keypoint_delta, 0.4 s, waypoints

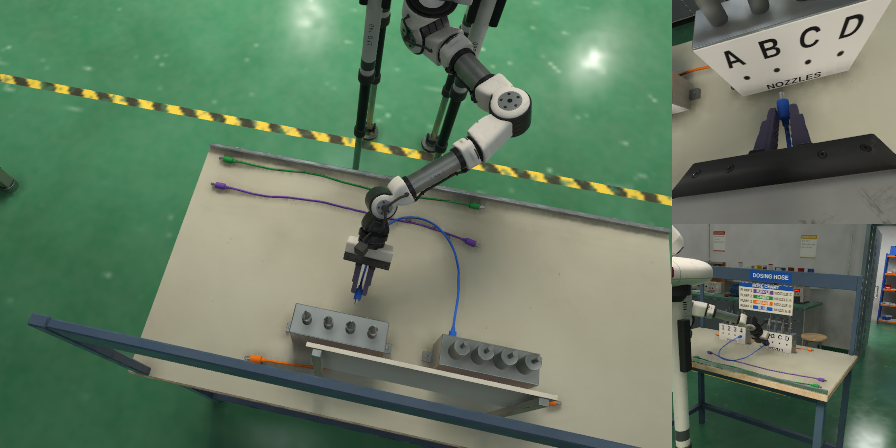R 71 1224 379, -20 68 -71, -97 -3 24, 16. Base. Camera 2149, 1 91 41, 100 -1 0

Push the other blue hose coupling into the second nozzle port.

R498502495485500503517501495 B500500500
